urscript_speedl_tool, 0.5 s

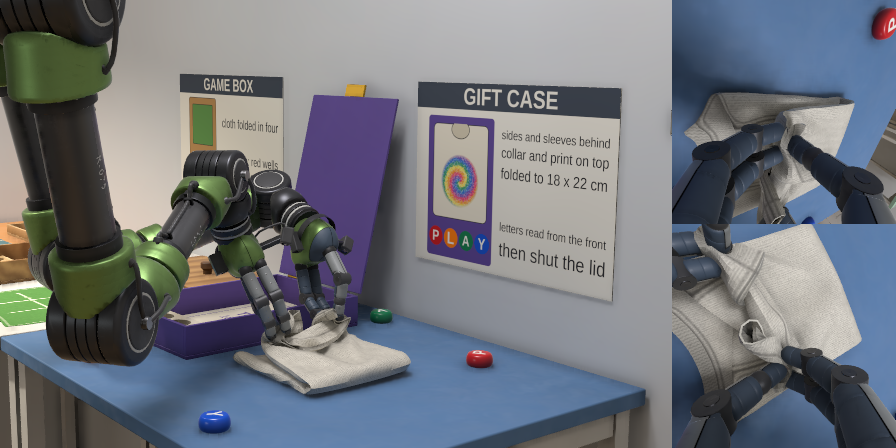R -87 388 1501, 44 87 -24, 23 -36 -90, 0, tips 0 -6 145, 12 6 148, -12 6 146. L -4 387 1579, 27 85 -45, 59 -51 -62, 1, tips 0 11 146, 12 -8 146, -12 -6 147. Base. Camera 454, 0 16 99, 100 0 0

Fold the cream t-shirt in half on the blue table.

speedl(in_tool([-0.009, -0.013, 0.015, -0.04, -0.02, -0.02]), a=5) # right
rq_move(254) # right
set_thumb([0.000, 0.000, 0.000]) # right
set_index([0.000, 0.000, 0.000]) # right
set_middle([0.000, 0.000, 0.000]) # right
speedl(in_tool([0.004, -0.019, 0.017, -0.03, -0.01, 0.00]), a=5) # left
rq_move(255) # left
set_thumb([0.000, 0.000, 0.000]) # left
set_index([0.000, 0.000, 0.000]) # left
set_middle([0.000, 0.000, 0.000]) # left
set_base([0.000, 0.000, 0.000])
